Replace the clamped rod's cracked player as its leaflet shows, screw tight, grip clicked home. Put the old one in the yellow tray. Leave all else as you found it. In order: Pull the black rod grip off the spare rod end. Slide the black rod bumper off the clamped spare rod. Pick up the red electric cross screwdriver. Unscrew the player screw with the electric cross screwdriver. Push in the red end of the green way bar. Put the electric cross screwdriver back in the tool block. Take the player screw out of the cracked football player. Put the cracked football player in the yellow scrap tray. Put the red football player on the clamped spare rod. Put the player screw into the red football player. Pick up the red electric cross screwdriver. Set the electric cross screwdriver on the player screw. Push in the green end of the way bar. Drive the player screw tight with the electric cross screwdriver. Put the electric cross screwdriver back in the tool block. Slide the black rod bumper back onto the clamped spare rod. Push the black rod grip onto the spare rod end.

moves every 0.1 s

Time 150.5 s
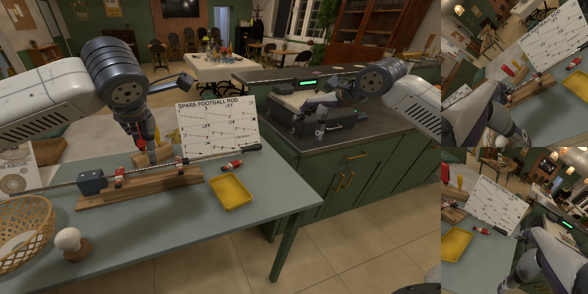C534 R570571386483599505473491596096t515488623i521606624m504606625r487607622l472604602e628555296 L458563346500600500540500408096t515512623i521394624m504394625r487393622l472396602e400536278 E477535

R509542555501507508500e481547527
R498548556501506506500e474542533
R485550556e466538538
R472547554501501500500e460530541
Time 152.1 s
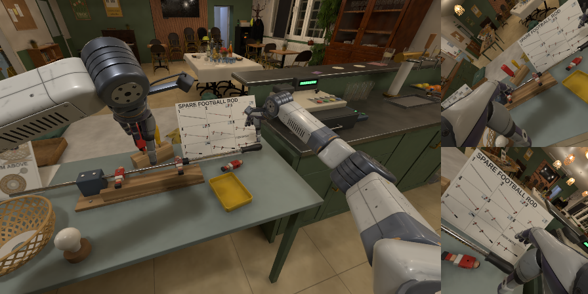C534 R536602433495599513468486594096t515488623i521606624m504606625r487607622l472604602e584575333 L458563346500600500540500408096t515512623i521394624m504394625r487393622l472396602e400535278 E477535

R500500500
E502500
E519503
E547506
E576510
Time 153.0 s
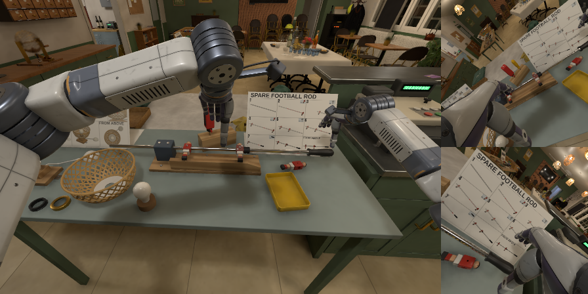C537 R611601406501599514506486599096t515488623i521606624m504606625r487607622l472604602e618574295 L505562355500600500502500400096t515512623i521394624m504394625r487393622l472396602e426534314 E500538

hold
hold
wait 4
Rr500498500
Ri501500500m501500500r500475500l501490505
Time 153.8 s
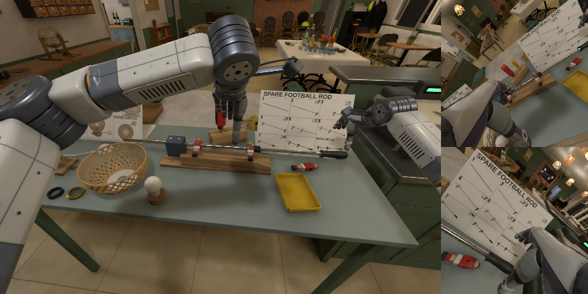C538 R617600401501599514510486599096t515488623i521606624m504606625r487606622l472604602e620574290 L510561355500600500498500400096t515512623i521394624m504394625r487393622l472396602e429534317 E502538

Ri502500500m502500500r501445484l504460505
Ri502500500r502441459l507438483
Rr502462446l506448457
Rr502488462l503476456
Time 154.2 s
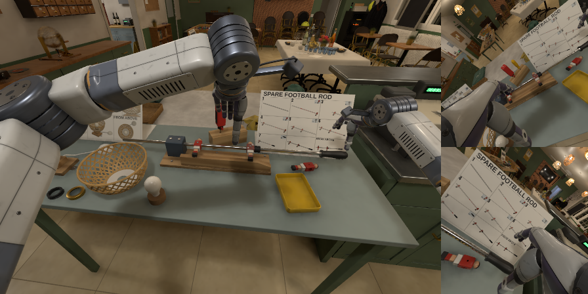C538 R617600401501599514510486599096t515488623i523606624m506606625r489541583l478541587e620574290 L510561355500600500498500400096t515512623i521394624m504394625r487393622l472396602e429534317 E502538

Rl500498475
Rl500501491
R500501500t500506501i501491501m500493500r500500499l500501496
R500503501502500500500t500512501i501485501m500488500
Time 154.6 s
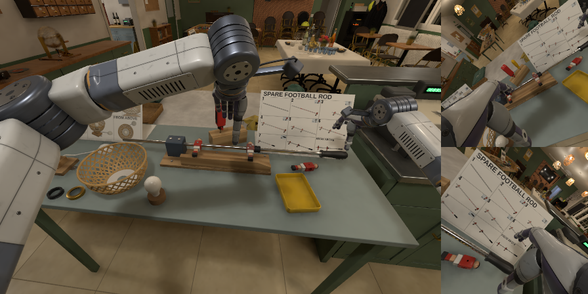C538 R617600401501599514510486599096t515489623i523603625m506605625r490540567l478539561e620574290 L510561355500600500498500400096t515512623i521394624m504394625r487393622l472396602e429534317 E502538

R501507502504500499500t500513501i500486501m500488500
R502514503508500499500t500513500i500489500m500488500
R503521504510500499500t500512500i500489500m500488500
R504530506512500499500t500513500i500490500m500488500
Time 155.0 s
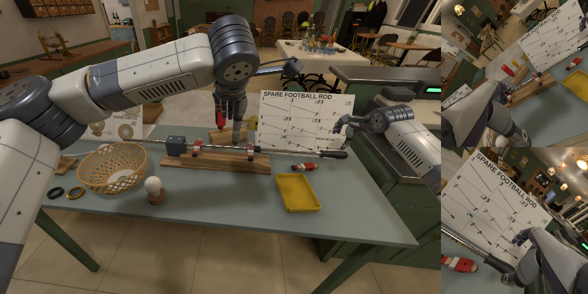C538 R618605403502597522509477597066t515506624i524585626m506588625r490540566l478539560e621577287 L510561355500600500498500400096t515512623i521394624m504394625r487393622l472396602e429534317 E502538

R504537507511500499500t500503500i500500499m500499500
R503542507508500499500t501514499i499495499m500495499r500500498l501500499
R501541507505500499500t500503500i500497500m501495500r500500499l501500500
R500534506t500512499i500492500m500492499r500500499l500500499
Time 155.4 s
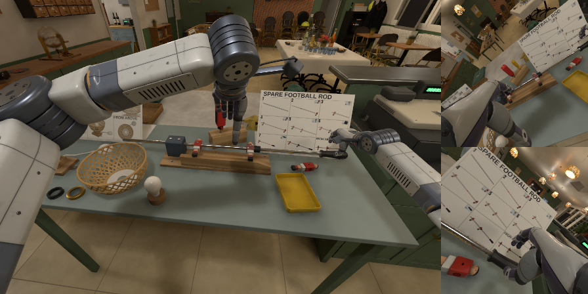C538 R619617406503594533509467594050t516516624i523580625m506582625r490540566l479539559e620585285 L510561355500600500498500400096t515512623i521394624m504394625r487393622l472396602e429534317 E502538

R500526503t501525494i499485498m500485497r500500497l500500497
R500516501t500497500i500501500m500500501r500500501l500500501
R501510500m500504501l500500501
Rt499484502
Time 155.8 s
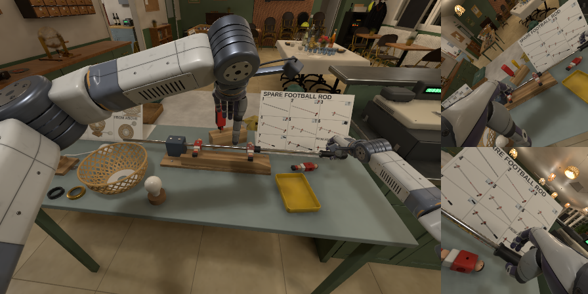C538 R619626407504594534509466594040t515521624i523575625m506576625r490540566l479539559e618588286 L510561355500600500498500400096t515512623i521394624m504394625r487393622l472396602e429534318 E502538

Rt500493501
Rt500498500
Rt500501500
hold
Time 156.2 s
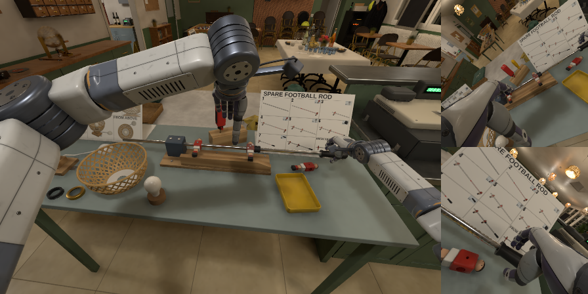C538 R619627407503594534509466594049t515514624i524578625m506578625r490540566l478539559e618588286 L510561355500600500498500400096t515512623i521394624m504394625r487393622l472396602e429534317 E502538

hold
hold
hold
Rt500501500i500499500m500499500
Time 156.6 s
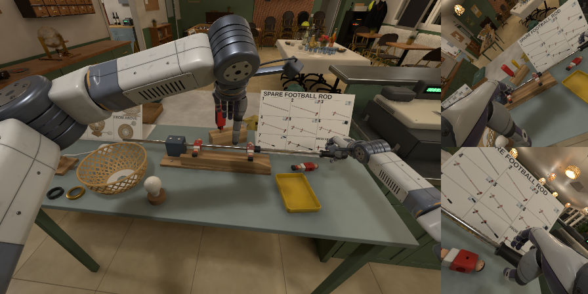C538 R619627407503594534509466594048t515515624i524578625m506578625r490540566l478539559e618588285 L510561355500600500498500400096t515512623i521394624m504394625r487393622l472396602e429534317 E502538

Rt500505500i500495500m500495500
hold
Rt500505500i500495500m500495500
Rt500504500i500496500m500495500
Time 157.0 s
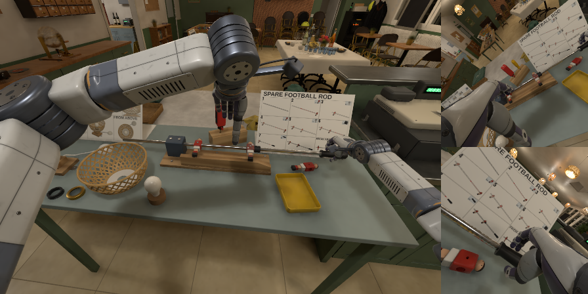C538 R619627407504594534509466594039t515519624i524573625m506573625r490540566l478539559e618588286 L510561355500600500498500400096t515512623i521394624m504394625r487393622l472396602e429534317 E502538

Rt500504500i500496500
Rt500504500i500496500m500495500
Rt500504500i500496500m500495500
Rt500504500i500496500
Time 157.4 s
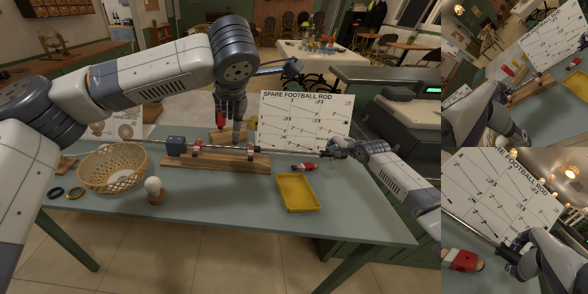C538 R619627407504594534509466594029t515524624i524568625m506568625r490540566l478539559e618588286 L510561355500600500498500400096t515512623i521394624m504394625r487393622l472396602e429534317 E502538

Rt500504500i500496500m501500500
Rt500505500i500501500m500501500
Rt500508498i499496499m500495498r500500499
Rt502523492i498488496m499487495r500500497l501500498
Rt504536484i498480493m499481492
Rt505538482i498479492m499480491r500500497l501500497
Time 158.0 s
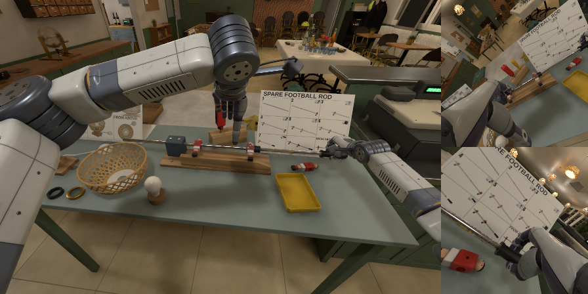C538 R619627407504594534509466594022t515529624i523566625m506566625r490540564l479539558e618588285 L510561355500600500498500400096t515512623i521394624m504394625r487393622l472396602e429534317 E502538

Ri497479493r500500497
R502500500t504538482r500500497l500500498
R507500499r500500497l500500498
R513500499i498479492m499480491r500500497l500501498
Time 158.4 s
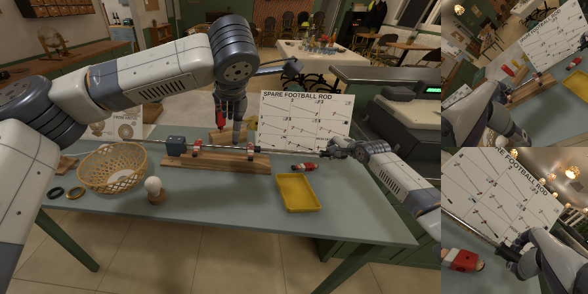C538 R619627407503594534509466594022t515529624i523566625m506566625r490540561l479539555e618588286 L510561355500600500498500400096t515512623i521394624m504394625r487393622l472396602e429534317 E502538

R524500497
R536500496r500501497l500501498
R538500496
R535500496
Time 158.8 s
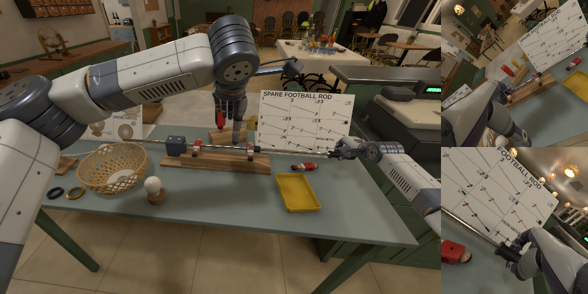C538 R630627406503594534509466594022t516529624i523566625m507566625r491541557l479541553e619586285 L510561355500600500498500400096t515512623i521394624m504394625r487393622l472396602e429534317 E502538

R528499497r499501499l500501498
R519499498
R511499499
Rr500502499
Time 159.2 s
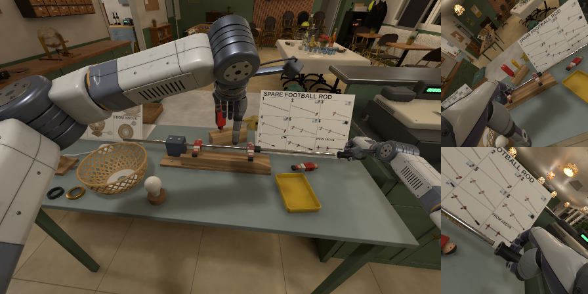C538 R638627405503594534509466594022t515529624i523566625m507566625r490542556l478542551e619585286 L510561355500600500498500400096t515512623i521394624m504394625r487393622l472396602e429534317 E502538

hold
R500500500
hold
hold
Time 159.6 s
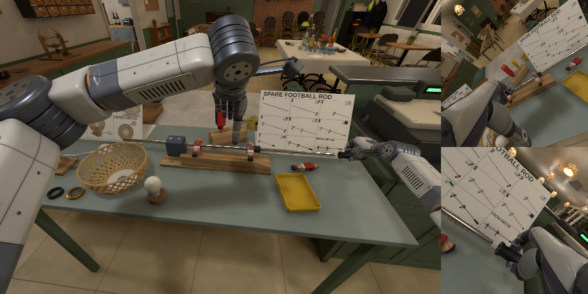C538 R639627405503594534509466594022t515529624i523566625m507566625r490543556l478542551e619585286 L510561355500600500498500400096t515512623i521394624m504394625r487393622l472396602e429534317 E502538

R500500495
R499500488e513499485
R497500478499500500500
R495501471497500500500
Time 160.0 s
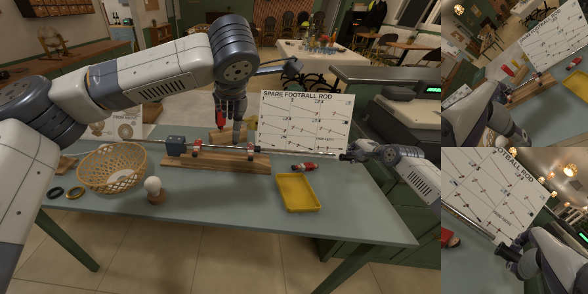C538 R638627400504594533509467594022t515529624i523566625m507566625r490543556l478542551e623584281 L510561355500600500498500400096t515512623i521394624m504394625r487393622l472396602e429534317 E502538

R492502467493500501500
R490504467489500501500
R489507473486500502500
R489512479484500502500
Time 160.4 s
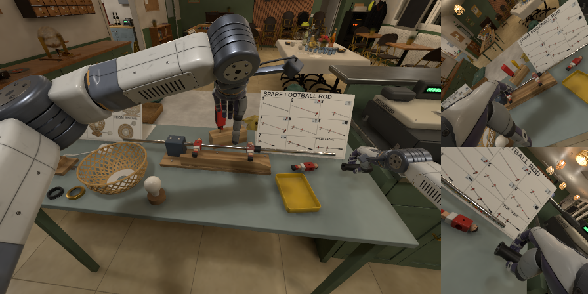C538 R635629388503598519510480598022t515529624i523566625m507566625r490543556l478542551e630583273 L510561355500600500498500400096t515512623i521394624m504394625r487393622l472396602e429534317 E502538

R491518486486500502500
R493523490490500501500
R497525494494500500500
R498523497
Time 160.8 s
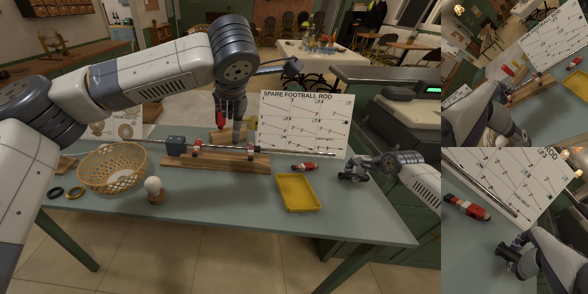C538 R633638383502600507510493599022t515529624i523566625m507566625r490543556l478542551e628584274 L510561355500600500498500400096t515512623i521394624m504394625r487393622l472396602e429534317 E502538

R500516500
R500509500t503530488i498484495m498485494
R500503500t501511497i499495498m499495498
Rt500499500i500501500m500501500
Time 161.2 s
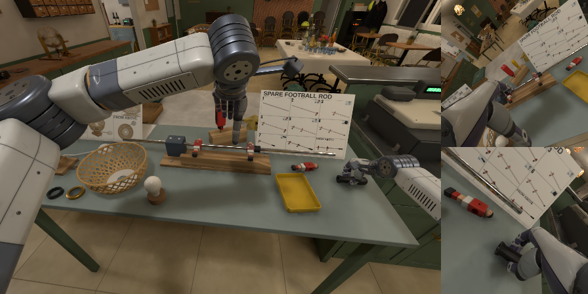C538 R632641383502600507510493599023t515528624i523566625m506566625r490543556l478542551e627586274 L510561355500600500498500400096t515512623i521394624m504394625r487393622l472396602e429534317 E502538

R500500500t500497500i500503500m501503500
Rt500496500i500505500m501505500
Rt500488500i500512500m500511500r500498504l500499504
Rt500490500i500508500m500508500l500499503
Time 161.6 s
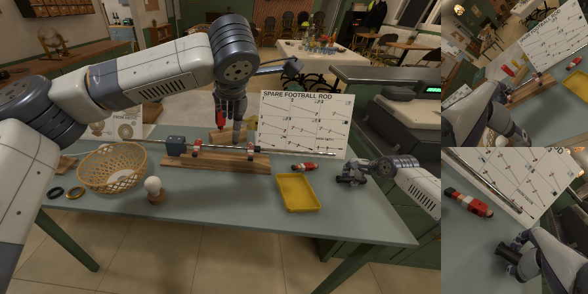C538 R632641384502600507510493599040t515520624i523575625m507575625r490542558l478541553e627586274 L510561355500600500498500400096t515512623i521394624m504394625r487393622l472396602e429534317 E502538

Rt500494500i500504500m499504500r500498507l501498505
Rr500500504l500500503
Rt500501500r500500504l500500503
Rr500500502l500500502
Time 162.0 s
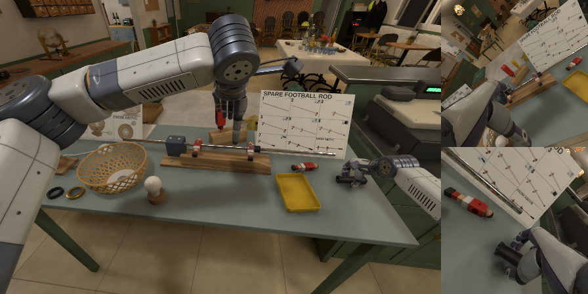C538 R632641384502600507510493599045t515517624i523577625m506576625r490541563l478540557e627586274 L510561355500600500498500400096t515512623i521394624m504394625r487393622l472396602e429534317 E502538

Rr500500502
Rr500500502l500500501
Rl500500501
Rr500499501
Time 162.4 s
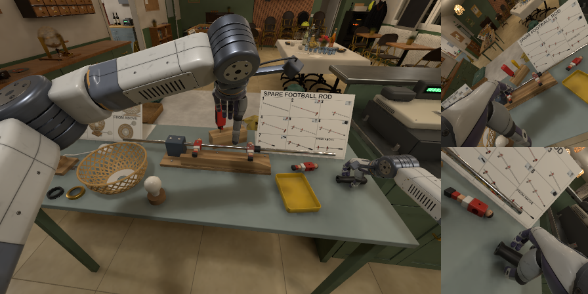C538 R632641384502600507510493599044t515517624i523577625m506576625r490541566l478540558e627586274 L510561355500600500498500400096t515512623i521394624m504394625r487393622l472396602e429534317 E502538

hold
R500499500
R500491500l501499501
R500480500
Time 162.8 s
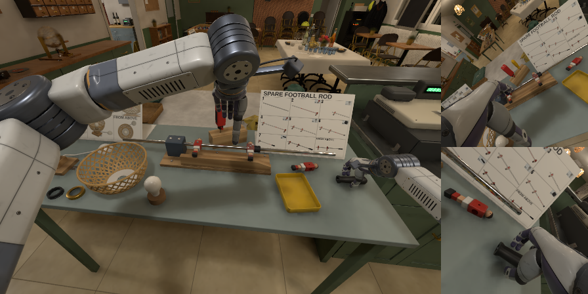C538 R632640383502600507510493599044t515517624i523577625m506576625r490540566l478539559e627585274 L510561355500600500498500400096t515512623i521394624m504394625r487393622l472396602e429534317 E502538

R500468500
R500462500
R500465500
R500474500
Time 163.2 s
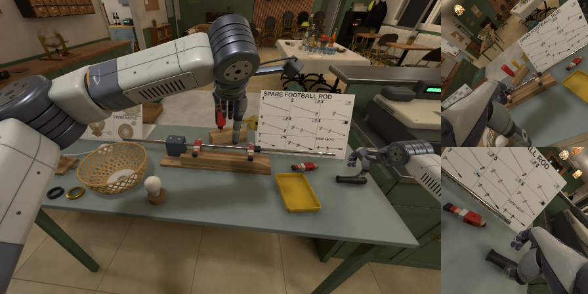C538 R633627383502600507510492599044t515517624i523577625m506576625r490540566l479539559e630581274 L510561355500600500498500400096t515512623i521394624m504394625r487393622l472396602e429534317 E502538

R499487500
hold
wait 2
Rt500499500i500501500
Rt500494501i499507501m499490495
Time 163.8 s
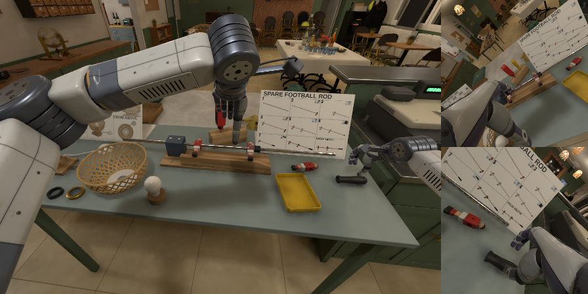C538 R632624383502600507510493599044t515517624i523577625m506576625r490540566l479539559e630580274 L510561355500600500498500400096t515512623i521394624m504394625r487393622l472396602e429534317 E502538

Rt500484501i496518501m499478482
Rt500476499i495524499m499470464
Rt500477498i494519498m500478460
Ri495511498m501490470
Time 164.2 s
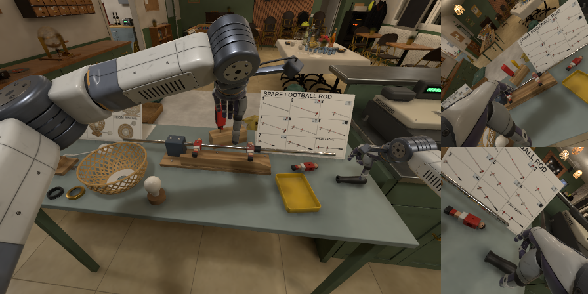C538 R632624383502600507510493599064t515494624i518601625m505545590r490540566l479539559e630580274 L510561355500600500498500400096t515512623i521394624m504394625r487393622l472396602e429534317 E502538

Ri497504499m501497488
Rm501500494
hold
R497498502t500510501i500489501
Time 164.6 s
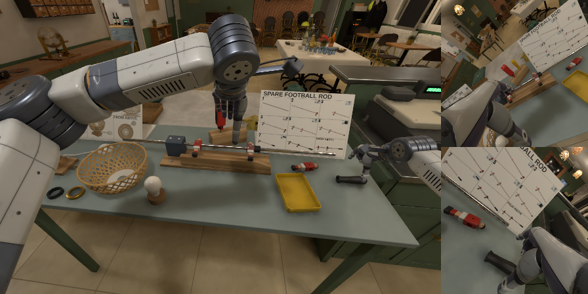C538 R632624383502600507510493599071t515488623i515605624m506543575r490540566l479539559e630580274 L510561355500600500498500400096t515512623i521394624m504394625r487393622l472396602e429534317 E502538

R490493506t500511501i500484501e498496506
R479488511t500514501i500485501
R467484516501500500500t500512500i500488500
R456485520502500500500t500513500i500487500
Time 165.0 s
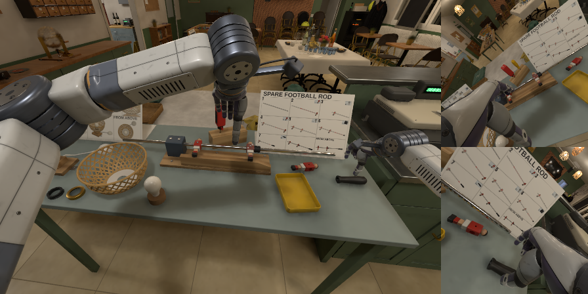C538 R625621387502600508510492599047t515503625i515587625m506544574r490540566l479539559e628579277 L510561355500600500498500400096t515512623i521394624m504394625r487393622l472396602e429534317 E502538

R449487522503500500500t500513500i500495500
R444492521504500500500t500505500i500495500
R442496520505500500500t500503500
R441499520506500500500t500502500
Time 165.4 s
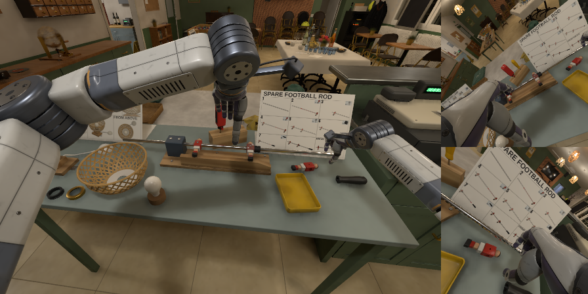C538 R605617395502599512510487599033t515513624i515578625m506544574r490540566l479539559e622582285 L510561355500600500498500400096t515512623i521394624m504394625r487393622l472396602e429534317 E502538

R440500520507500499500t500501500i500498500e478508521
R440501520507500499500t501509499i501490499m500500498r500500499l500500499
R439501520507500499500t500502500i500497500m499500500r500501500l501500500
R440501519506500500500i500502500r500500501l500500501
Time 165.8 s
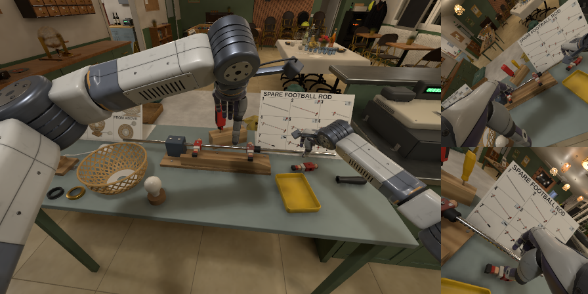C538 R582617402503598521510479597023t516519624i516571625m506544573r490540566l479539559e612585293 L510561355500600500498500400096t515512623i521394624m504394625r487393622l472396602e429534317 E502538

R440501520506500500500m500500501r500500501l500500501
R441501520506500500500
R440502519506500499500t500499500
R445504517506500499500e464505519
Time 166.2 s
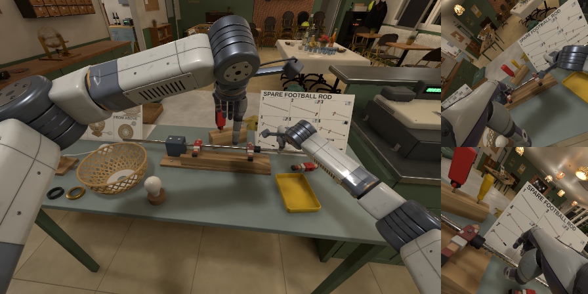C538 R559618410503596528510471595028t515517625i516577625m506544574r490540567l479539560e598589301 L510562355500600500498500400096t515512623i521394624m504394625r487393622l472396602e429534317 E502538

R452509515505500499500
R464515511504500500500
R474520507
R485521503
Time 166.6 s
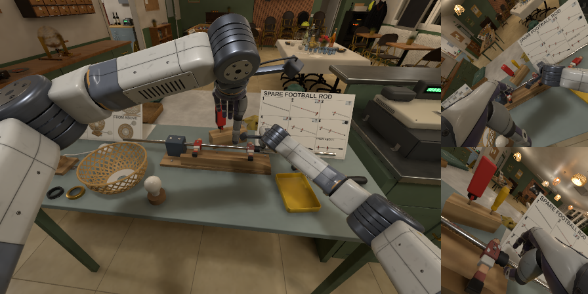C538 R544622414503594533510467594029t515517624i516577625m506544574r490540567l479539560e586591306 L510561355500600500498500400096t515512623i521394624m504394625r487393622l472396602e430534317 E502538

R491515501
R495510500
hold
R500502500
